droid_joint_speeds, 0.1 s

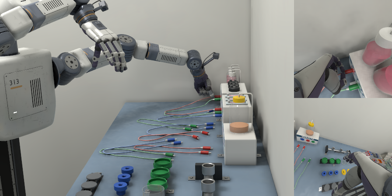R joints 124 8 -79 95 -92 101 -93, 441 75 347, 0 0 -100, 100 0 0, 96, tips 15 -12 123, 21 106 124, 4 106 125, -13 107 122, -28 104 102. L joints 33 97 -60 50 88 -53 100, 291 906 31, 46 5 -89, 59 -77 26, 0, tips 17 -38 107, 20 -53 108, 6 -45 63, -10 -43 56, -22 -42 51. Torso joints 626. Base. Camera 1455 -973 614, -62 74 -25, 78 63 -5

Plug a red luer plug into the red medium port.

[0.02, 0.02, 0.02, 0.05, 0.02, 0.02, 0.03, 0.00, 0.000, 0.000, 0.000, 0.000, 0.000, 0.000, 0.000, 0.000, 0.000, 0.000, 0.000, 0.000, 0.000, 0.000, 0.000, -0.04, 0.23, -0.26, 0.24, 0.25, 0.16, 0.06, 1.00, 0.000, 0.000, 0.000, 0.000, 0.000, 0.000, 0.000, 0.000, 0.000, 0.000, 0.000, 0.000, 0.000, 0.000, 0.000, 0.000, 0.001, 0.000, -0.01]
